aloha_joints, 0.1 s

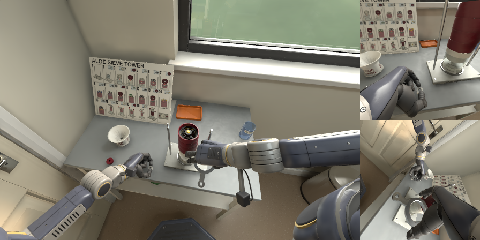R joints 61 95 -124 135 31 -30 26, 330 -114 153, 28 -8 -96, 31 95 2, 96, tips 15 -9 124, 24 103 125, 7 103 125, -10 40 66, -21 39 59. L joints 96 42 -132 106 39 -28 38, 378 90 24, -5 -57 -82, -100 9 0, 5, tips 19 -32 107, 18 -59 108, 7 -44 68, -10 -41 60, -21 -41 54. Torso joints 609. Base. Head -5 52. Camera 107 -7 683, 62 -6 -78, -9 -100 0
[1.674, 0.727, -2.301, 1.852, 0.682, -0.497, 0.670, 0.05, 0.019, -0.032, 0.107, 0.018, -0.059, 0.108, 0.007, -0.044, 0.068, -0.010, -0.041, 0.060, -0.021, -0.041, 0.054, 1.068, 1.652, -2.172, 2.354, 0.549, -0.521, 0.462, 1.00, 0.015, -0.009, 0.124, 0.024, 0.103, 0.125, 0.007, 0.103, 0.125, -0.010, 0.040, 0.066, -0.021, 0.039, 0.059, 0.609, 0.000, 0.000, 0.000, -0.089, 0.900]

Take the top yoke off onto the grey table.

[1.657, 0.747, -2.331, 1.826, 0.653, -0.443, 0.715, 0.02, 0.019, -0.034, 0.106, 0.019, -0.056, 0.106, 0.007, -0.044, 0.067, -0.010, -0.041, 0.060, -0.021, -0.041, 0.054, 1.068, 1.651, -2.172, 2.354, 0.548, -0.521, 0.462, 1.00, 0.015, -0.009, 0.124, 0.024, 0.102, 0.125, 0.007, 0.102, 0.125, -0.010, 0.040, 0.066, -0.021, 0.040, 0.059, 0.609, 0.000, 0.000, 0.000, -0.089, 0.900]
